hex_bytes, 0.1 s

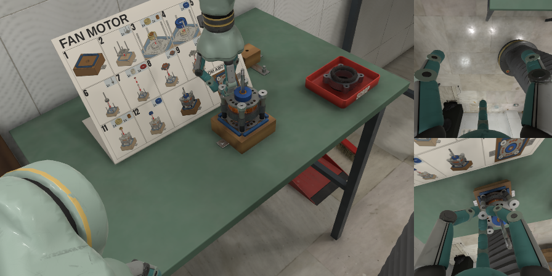R -6 538 669, 0 100 0, 99 0 -12, 15, tips 0 -15 146, 13 7 147, -14 8 146. L -127 445 124, 0 100 0, 35 0 94, 142, tips 0 82 147, 71 -41 147, -71 -41 147. Base. Camera 676, -5 72 69, 100 7 0

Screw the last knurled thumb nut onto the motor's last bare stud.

7FF7FF80F800800800FFF800800800800800800800800800800800800800800800000800800800800800800800800800800800800
